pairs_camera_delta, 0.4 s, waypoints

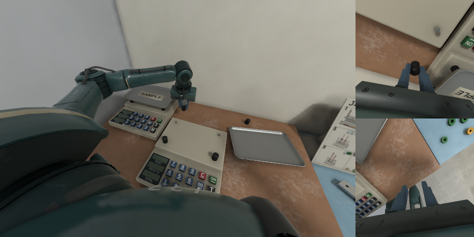R 373 193 205, 0 71 70, 71 49 -50, 34. L 32 -63 617, 6 53 85, -98 -15 16, 21. Base. Camera 495, 0 -72 -70

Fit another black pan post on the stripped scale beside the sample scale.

R: position x=+0 y=-1 z=+1 rotation rx=-0.2 ry=-0.4 rz=-0.5 | L: position x=-30 y=+19 z=-40 rotation rx=+0.2 ry=+6.7 rz=+6.4 grip=-11 | base forward=+0 left=+0 turn_left=+0.0
